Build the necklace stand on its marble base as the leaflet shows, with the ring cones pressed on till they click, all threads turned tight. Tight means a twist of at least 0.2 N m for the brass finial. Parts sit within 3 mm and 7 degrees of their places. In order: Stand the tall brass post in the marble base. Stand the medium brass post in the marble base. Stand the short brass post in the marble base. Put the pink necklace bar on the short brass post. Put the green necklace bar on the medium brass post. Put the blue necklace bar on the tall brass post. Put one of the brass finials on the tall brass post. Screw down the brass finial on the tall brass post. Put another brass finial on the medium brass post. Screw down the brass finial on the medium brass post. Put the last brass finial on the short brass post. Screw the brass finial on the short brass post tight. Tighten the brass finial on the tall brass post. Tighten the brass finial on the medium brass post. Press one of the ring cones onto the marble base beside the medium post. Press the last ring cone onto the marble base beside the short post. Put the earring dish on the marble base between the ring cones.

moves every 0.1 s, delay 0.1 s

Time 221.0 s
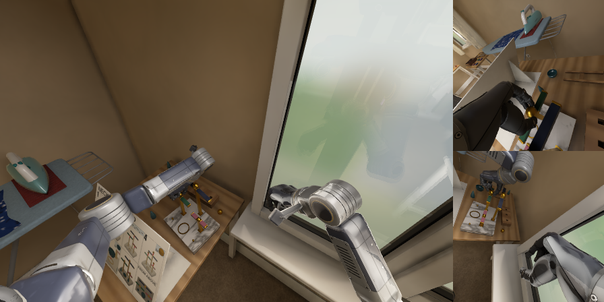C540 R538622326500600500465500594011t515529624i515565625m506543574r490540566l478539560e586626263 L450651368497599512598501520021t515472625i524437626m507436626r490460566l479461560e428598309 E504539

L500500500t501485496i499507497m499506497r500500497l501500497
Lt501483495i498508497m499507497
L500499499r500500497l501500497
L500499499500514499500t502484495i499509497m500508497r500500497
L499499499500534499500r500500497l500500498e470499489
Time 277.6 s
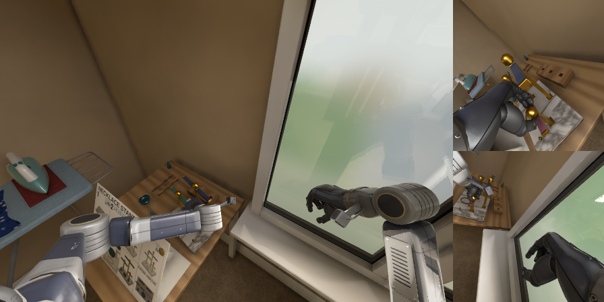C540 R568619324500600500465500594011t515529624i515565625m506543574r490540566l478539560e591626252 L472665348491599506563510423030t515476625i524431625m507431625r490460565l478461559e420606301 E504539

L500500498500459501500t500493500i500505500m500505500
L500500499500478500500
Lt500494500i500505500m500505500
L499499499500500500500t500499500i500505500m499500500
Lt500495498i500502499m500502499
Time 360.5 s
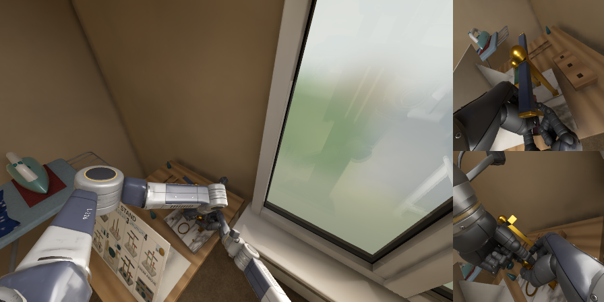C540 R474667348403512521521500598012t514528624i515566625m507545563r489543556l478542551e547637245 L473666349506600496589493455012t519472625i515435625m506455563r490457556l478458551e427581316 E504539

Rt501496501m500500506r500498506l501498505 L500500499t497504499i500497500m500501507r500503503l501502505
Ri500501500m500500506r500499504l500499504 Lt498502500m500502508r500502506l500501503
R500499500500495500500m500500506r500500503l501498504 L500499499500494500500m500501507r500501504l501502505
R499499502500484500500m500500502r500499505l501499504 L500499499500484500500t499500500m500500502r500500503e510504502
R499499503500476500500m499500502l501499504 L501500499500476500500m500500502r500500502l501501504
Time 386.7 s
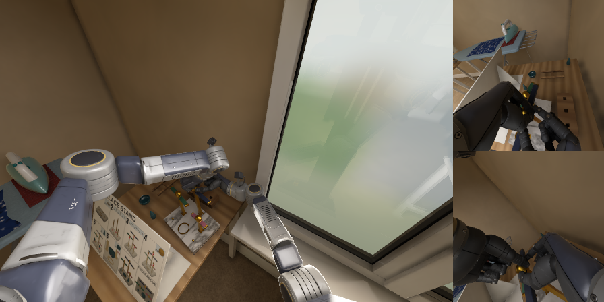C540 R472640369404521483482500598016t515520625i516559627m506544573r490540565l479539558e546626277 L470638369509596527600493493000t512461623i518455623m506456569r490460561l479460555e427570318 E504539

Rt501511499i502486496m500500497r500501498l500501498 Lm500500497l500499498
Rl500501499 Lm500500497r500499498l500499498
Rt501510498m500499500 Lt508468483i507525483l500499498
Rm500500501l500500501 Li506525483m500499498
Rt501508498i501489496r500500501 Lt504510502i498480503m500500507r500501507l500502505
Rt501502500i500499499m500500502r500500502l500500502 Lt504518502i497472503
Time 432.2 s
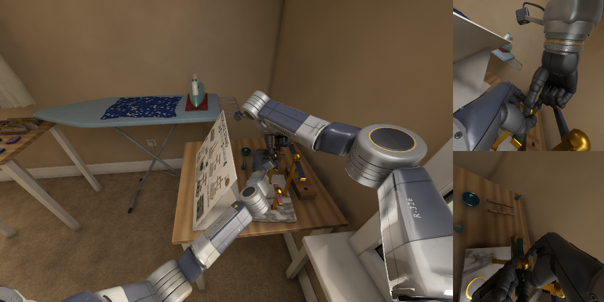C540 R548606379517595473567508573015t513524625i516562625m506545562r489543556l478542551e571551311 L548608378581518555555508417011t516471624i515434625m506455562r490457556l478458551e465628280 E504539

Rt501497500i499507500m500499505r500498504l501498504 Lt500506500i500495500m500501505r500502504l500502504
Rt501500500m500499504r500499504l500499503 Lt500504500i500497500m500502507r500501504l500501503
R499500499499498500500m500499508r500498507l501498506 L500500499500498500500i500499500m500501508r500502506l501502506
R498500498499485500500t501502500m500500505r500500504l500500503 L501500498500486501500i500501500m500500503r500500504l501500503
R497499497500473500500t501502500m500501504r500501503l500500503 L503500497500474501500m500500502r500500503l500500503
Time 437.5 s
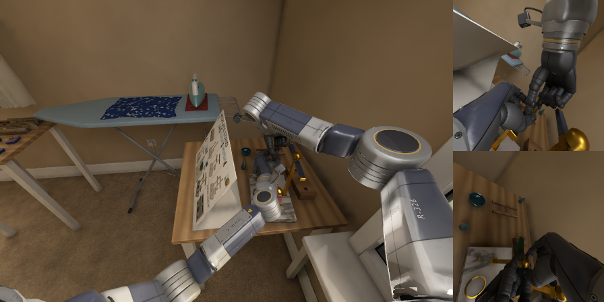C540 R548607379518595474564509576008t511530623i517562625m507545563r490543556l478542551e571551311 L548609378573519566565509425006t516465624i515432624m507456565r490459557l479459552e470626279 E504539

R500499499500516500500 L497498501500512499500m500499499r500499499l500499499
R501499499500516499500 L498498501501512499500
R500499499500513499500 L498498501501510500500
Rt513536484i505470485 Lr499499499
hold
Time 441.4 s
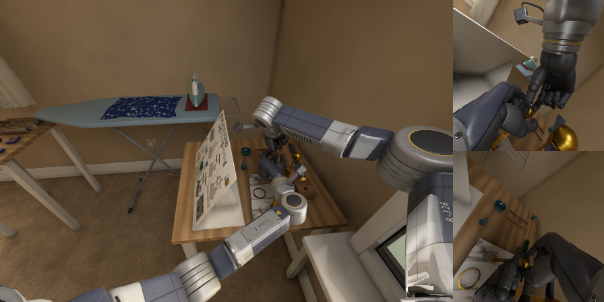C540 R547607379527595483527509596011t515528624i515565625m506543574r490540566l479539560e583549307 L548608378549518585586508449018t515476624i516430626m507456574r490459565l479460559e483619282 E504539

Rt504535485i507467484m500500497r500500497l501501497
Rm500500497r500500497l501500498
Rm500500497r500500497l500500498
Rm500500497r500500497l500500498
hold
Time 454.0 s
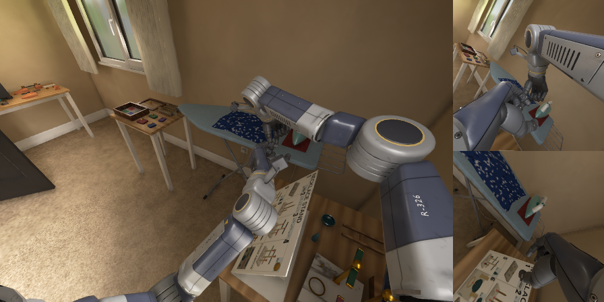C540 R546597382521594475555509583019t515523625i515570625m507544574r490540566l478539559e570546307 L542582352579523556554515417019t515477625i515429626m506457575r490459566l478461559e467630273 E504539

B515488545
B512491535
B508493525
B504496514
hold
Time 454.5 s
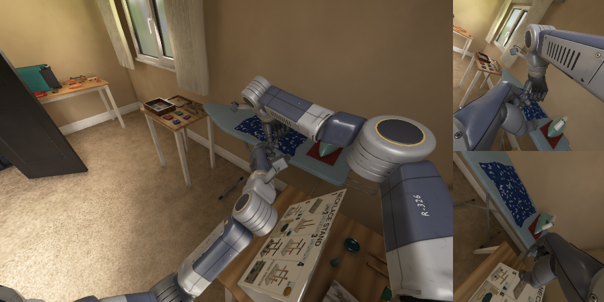C540 R546596382522594475555509583019t515523625i515570625m507544574r490540566l478539559e570546309 L542582352580523556554515417019t515477625i515429626m506457575r490459566l478461559e467630273 E504539

hold
hold
hold
hold
E494501
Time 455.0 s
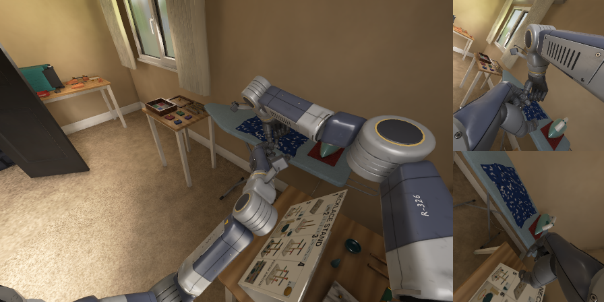C540 R546596382521595475555509583019t515523625i515570625m507544574r490540566l478539559e570546310 L542582353579523556554515417019t515477625i515429626m506457575r490459566l478461559e467630274 E504539

E475505
E445511
E411518
E382523
E363527
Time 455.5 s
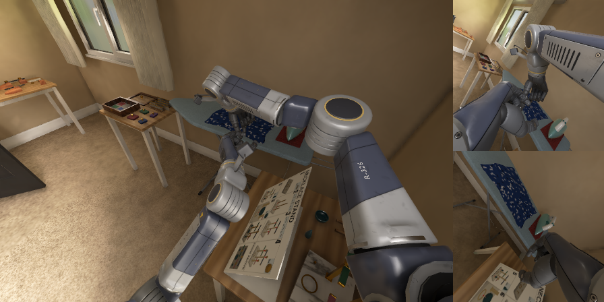C543 R506595389527595482533509594019t515523625i515570625m507544574r490540566l478539559e547545326 L510581360563523574573515434019t515477625i515429626m506457575r490459566l478461559e458629265 E490542

E356528
E362528
E379524
E408518
E443511
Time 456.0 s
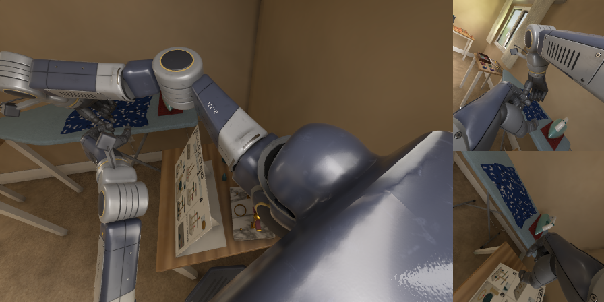C551 R401593355532595504462509592019t515523625i515570625m507544574r490540566l478539559e473543335 L423578335498523597599515499019t515477625i515429626m506457575r490459566l478461559e447626230 E448550

R501499499
hold
hold
hold
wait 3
Rt500497500i500505501m499500503
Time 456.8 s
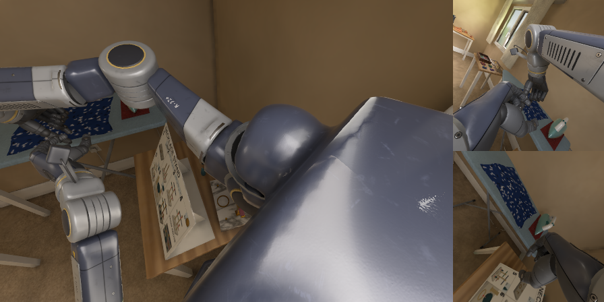C552 R384592340531595509449509586019t515523625i515570625m507544574r490540566l478539559e459542330 L409578324484523596598515513019t515477625i515429626m506457575r490459566l478461559e448626222 E440552

Rt500487502i502516503m499503520
Rt500475501i504525502m498524542
Rt500471498i505526498m499547545
Rt500479496i506518496m501550527
Rm502537508
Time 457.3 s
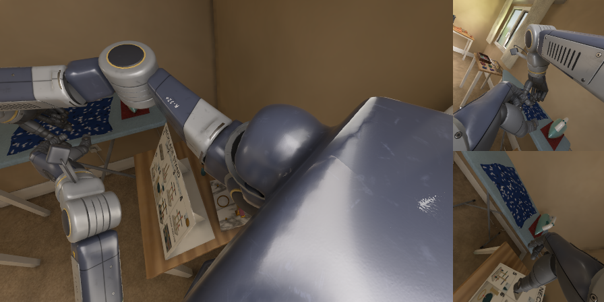C552 R384593340531595509449509586079t515495625i520600626m504577623r490540566l478539559e459542330 L409578324484523596598515513019t515477625i515429626m506457575r490459566l478461559e448626222 E440552

Rm501520500
hold
hold
hold
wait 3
R503499500t500502501i500499501m500499500
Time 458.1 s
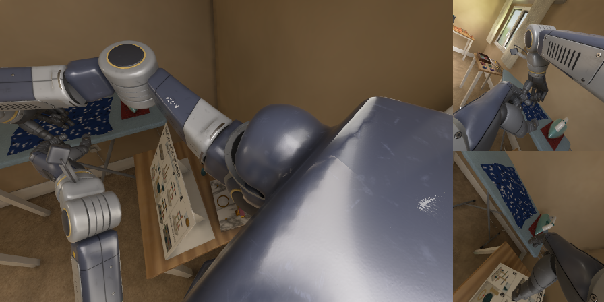C552 R384593340531595509449509586096t515488623i523605624m506606625r490540566l478539559e459542330 L409578324484523596598515513019t515477625i515429626m506457575r490459566l478461559e448626222 E440552

R510499509499500501500t500515501i500486501m500491500
R519499520499501503500t500517501i500484501m500488500
R528499531498501504500i501488500m500488500
R534498538497501505500t500512500i501489500m500488500e539497534
R537498542497501505500t500514500i500487500m500488500e544496532
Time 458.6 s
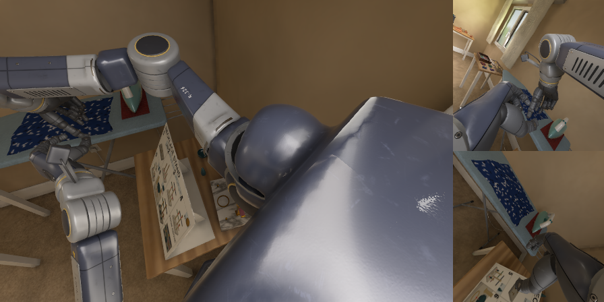C552 R393592350527596506450509586071t515505624i524589625m506592625r490540566l478539559e468542340 L409578324484523596598515513019t515477625i515429626m506457575r490459566l478461559e448626222 E440552

R537499541497501505500i500488500m500488500e545498528
R537500540497501505500t500503500i500495500m500489500
R537500540498502505500t500502500i500497500m500495500
R538505539498502504500i500498500m500499500
R538511538498501504500t501513498i499492499m500495499r500500498l501501499e543509513
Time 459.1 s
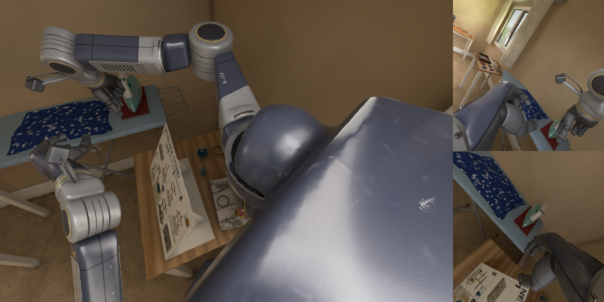C552 R413593373518598501451508587045t515517624i524576625m506577625r490540566l478539559e493542354 L409578324484523596598515513019t515477625i515429626m506457575r490459566l478461559e448626222 E440552

R538517535498501503500t500503500i500498500m500498500r500500501l501500500e541511510
R538522532499501502500t500498500i500502500r500500501e538513507
R537525530500501502500l500500501e534517505
R536527529e532519503
R536527529500501502500e530518501
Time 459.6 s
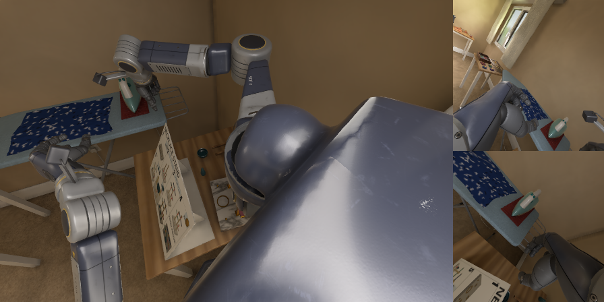C552 R433604392513599498452508587041t515519624i524575625m506575625r490540566l479539560e516549359 L409578324484523596598515513019t515477625i515429626m506457575r490459566l478461559e448626222 E440552

R537527529499501502500e529518499
R538527529e528517497
R537526529500501502500e525516497
R537527529500501502500
R536526529500501502500
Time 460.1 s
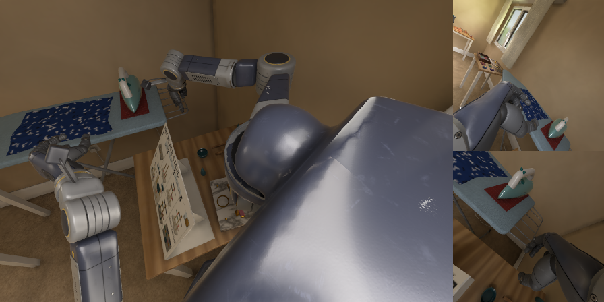C552 R452619408510599497453507588041t515519624i524575625m506575625r490540566l479539560e532557358 L409577324484523596598515513019t515477625i515429626m506457575r490459566l478461559e447626222 E440552

R537527529
R537527529500501502500e514517494
R538527527500502502500
R539527525500502502500
R541528520501504502500
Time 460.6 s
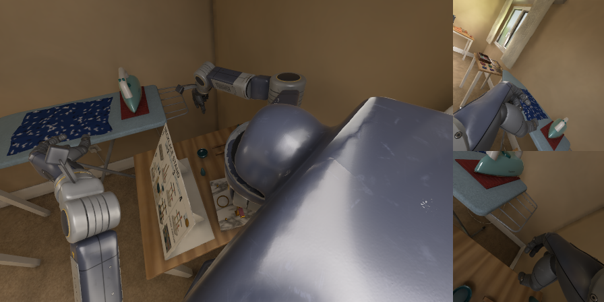C552 R473635424507600496455507589041t515518624i524575625m506575625r490540566l479539560e542568355 L409578324484523596598515513019t515477625i515429626m506457575r490459566l478461559e447626222 E440552

R544527516501505501500
R546527512501506501500e514515490
R546527510502507502500e515514489 L501499498
R546527508502508502500e514516487
R546527507502508502500e511517488
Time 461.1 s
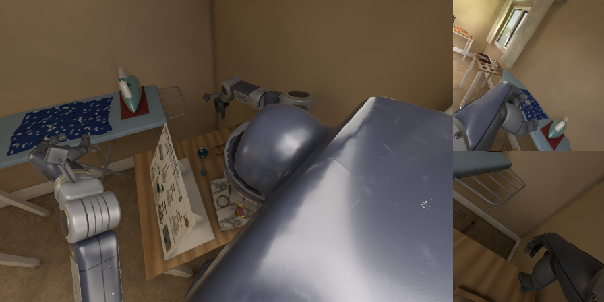C552 R496651433503600497465504593041t515518624i524575625m506575625r490540566l479539560e549578349 L409578323484523596598515513019t515477625i515429626m506457575r490459566l478461559e447626222 E440552

R545527507502508502500
R543526507502507501500
R531523505502505501500
R518519502501503500500
R507511500
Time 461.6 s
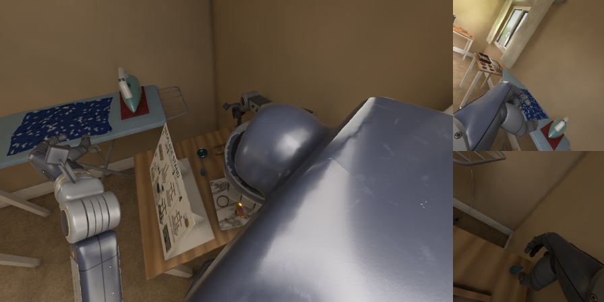C552 R517665437500600499476500597041t515518624i524575625m506575625r490540566l479539560e553587344 L409578323484523596598515513019t515477625i515429626m506457575r490459566l478461559e447626222 E440552

R502503499
hold
hold
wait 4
R500498498
hold
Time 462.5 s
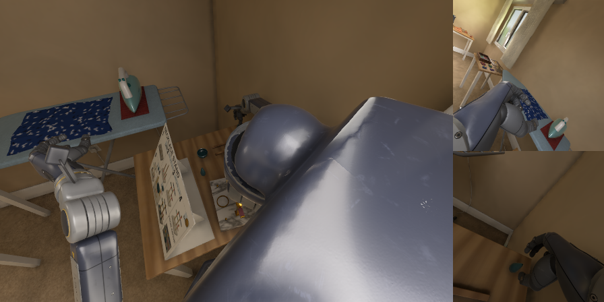C552 R518667437500600500477500597041t515518624i524575625m506575625r490540566l479539560e552589343 L409578323484523596598515513019t515477625i515429626m506457575r490459566l478461559e447626222 E440552

hold
hold
R500506498
R500514498
R500519498
R501520499
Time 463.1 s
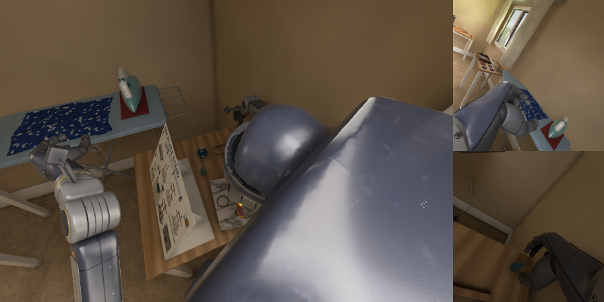C552 R518670437500600499477501597041t515518624i524575625m506575625r490540566l479539560e550591343 L409578324484523596598515513019t515477625i515429626m506457575r490459566l478461559e447626222 E440552

R500519499
R500515498
R500508498
hold
hold
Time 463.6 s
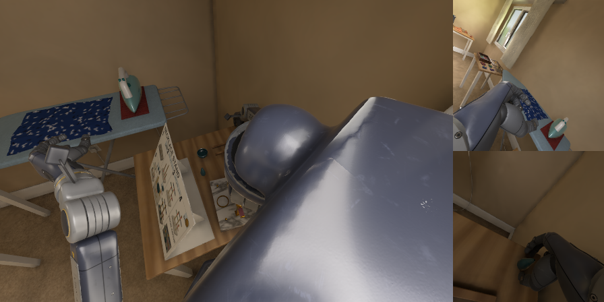C552 R518680437500600499477501597041t515518624i524575625m506575625r490540566l479539560e545596343 L409578323484523596598515513019t515477625i515429626m506457575r490459566l478461559e447626222 E440552

Rt500504500i500496500m501496500
Rt500505500m501495500
Ri500495500m500495500
Rt500503500i500496500m500495500
Rt500503500i500496500m500495500
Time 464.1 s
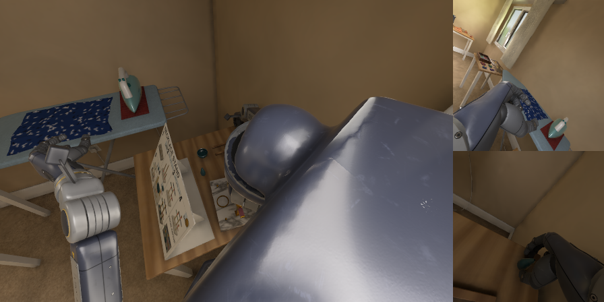C552 R518680437500600500477501597032t515523624i524570625m506570625r490540566l479539560e544596343 L409578323484523596598515513019t515477625i515429626m506457575r490459566l478461559e447626222 E440552

Ri500496500m500495500
Rt500503500i500496500m500495500
Rt500503500i500496500m500495500
Rt500503500i500495500m500495500
Rt500504500i500495500m500495500
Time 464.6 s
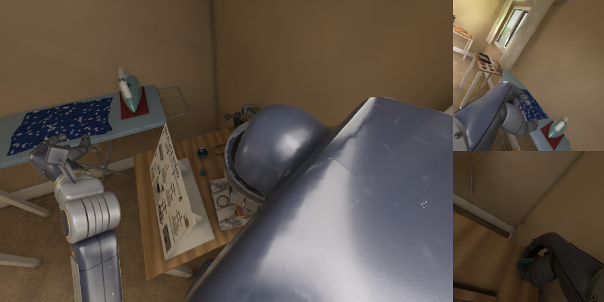C552 R518680437500600500477500597021t515527624i524564625m507562625r490540566l479539560e544596343 L409578323484523596598515513019t515477625i515429626m506457575r490459566l478461559e447626222 E440552

Rt500499500i500495500m500500499
Ri500495500m500501499
Rt500504499i500499499m500497499
Rt501512498i499498499m499494499r500500498l500500498
Rt501513498i499498499r500500497l501500497
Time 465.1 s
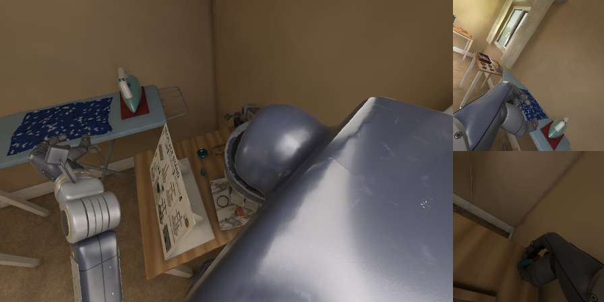C552 R518680437500600500477500597019t515526624i524559626m507560625r490540566l479539560e544596344 L409578324484523596598515513019t515477625i515429626m506457575r490459566l478461559e447626222 E440552

Rt501512497i499495498m500494498r500500497
Rt501512497i499494498m500493497r500500497l501501497
Rr500500497
Rr500500497l500500498
R500498498r500500497l500500498
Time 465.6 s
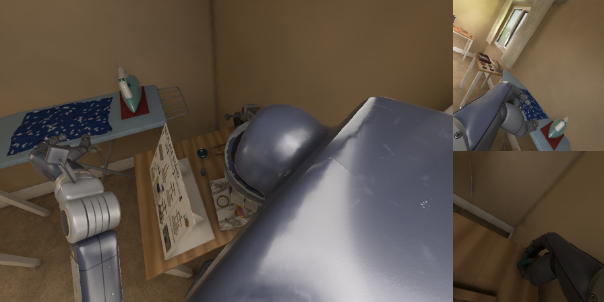C552 R518680437500600500477500597016t515529624i524559625m506559625r490540561l479540555e544596344 L409578324484523596598515513019t515477625i515429626m506457575r490459566l478461559e447626222 E440552

R497492496500497500500e506494500
R494486493501494500500r500501497l500501498
R489486488501489500500
R484490483500484500500
R481492482500481500500t500512497r500501499l500501498
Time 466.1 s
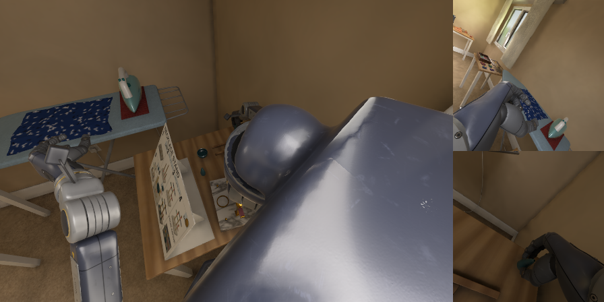C552 R515676434501600500468500595016t515529624i524559625m506559625r490541558l478541553e549594342 L409578323484523596598515513019t515477625i515429626m506457575r490459566l478461559e447626222 E440552

R481493482500481499500
R480493482500482499500
R481492482500482500500r499501499
R482492482500481500500e502501498
R484493482501481500500e501500499
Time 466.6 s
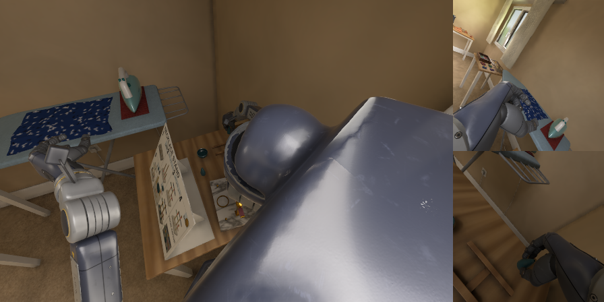C552 R504672425502600501435500576016t515529624i524559625m506559625r490542556l478542551e553596339 L409578324484523596598515513019t515477625i515429626m506457575r490459566l478461559e447626222 E440552

R485493482501481500500
R486494482500482500500
R487495481500482500500
R489495481500481500500
R491495481500481500500
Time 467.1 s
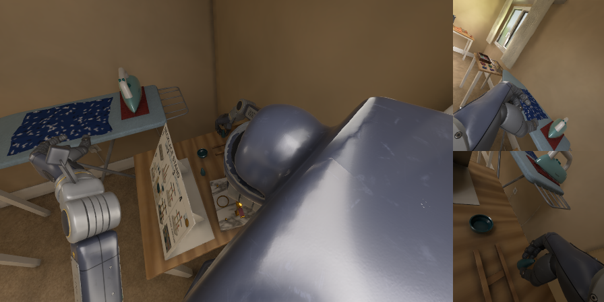C552 R496669415502600503412500548016t515529624i524559625m506559625r490543556l478542551e553597338 L409578324484523596598515513019t515477625i515429626m506457575r490459566l478461559e447626222 E440552

R492496481500482500500
R493497481500482500500
R494497481500481500500e498498503
R494497480499481500500e498497504
R496496480499482500500e498498503
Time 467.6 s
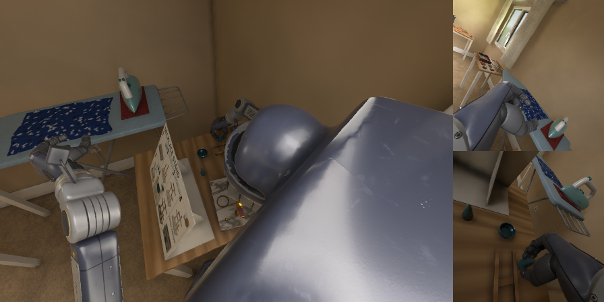C552 R492668406501600504401500515016t515529624i524559625m506559625r490543556l478542551e553597337 L409578324484523596598515513019t515477625i515429626m506457575r490459566l478461559e447626222 E440552

R496497480500482500500e498499502
R497497481500481500500e497498503
R497498480500481500500e496499504
R497498480500482500500e496498504
R497498480499482500500
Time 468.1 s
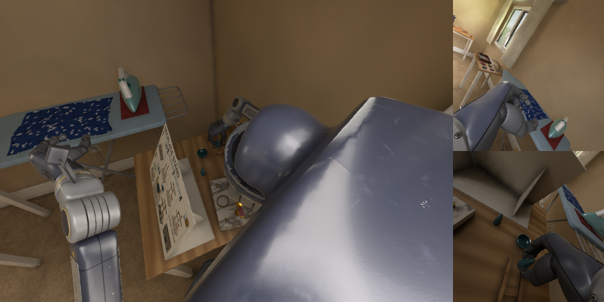C552 R490667395500600504402500480016t515529624i524559625m506559625r490543556l478542551e552596339 L409578324484523596598515513019t515477625i515429626m506457575r490459566l478461559e447626222 E440552

R497497480499482500500
R497498480500482500500
R497498481500481500500
R497498481500481500500
R497497481500482500500i499496499m500492496r500501500
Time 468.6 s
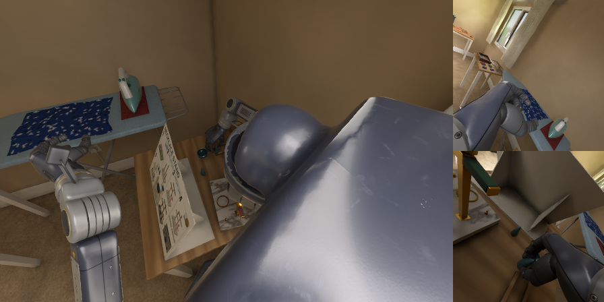C552 R488666385498600503415500447016t515529624i524559625m506559625r490543556l478542551e551596340 L409578324484523596598515513019t515477625i515429626m506457575r490459566l478461559e447626222 E440552

R497497480500482500500e496495506
R498498479500481500500
R498498479499481500500
R498498478499482499500
R499498478500482499500
